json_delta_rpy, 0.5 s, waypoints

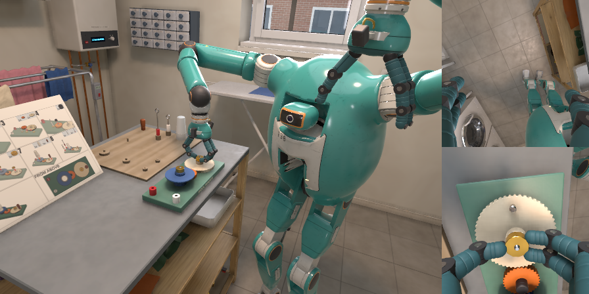R 338 -255 52, 2 4 -100, -37 93 3, 19, tips 0 -18 128, 12 19 131, -12 17 131. L 395 279 405, 0 0 -100, 0 -100 0, 126, tips 0 75 145, 12 -74 147, -12 -74 147. Base. Camera 899 482 540, -61 -67 -42, -76 65 5

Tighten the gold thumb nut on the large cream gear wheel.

{"right": {"position": {"x": -3.1, "y": 0.9, "z": -0.1}, "rotation": {"roll": -0.2, "pitch": 2.9, "yaw": -62.9}, "grip": 0.04, "thumb": {"thumb_x": 0.0, "thumb_y": 12.7, "thumb_z": -6.9}, "index": {"index_x": 0.0, "index_y": -14.4, "index_z": -7.8}, "middle": {"middle_x": 0.0, "middle_y": -12.8, "middle_z": -7.9}}, "left": {"position": {"x": -0.1, "y": 0.2, "z": -0.4}}, "base": {"forward": 0.1, "left": 0.0, "turn_left": 0.0}}
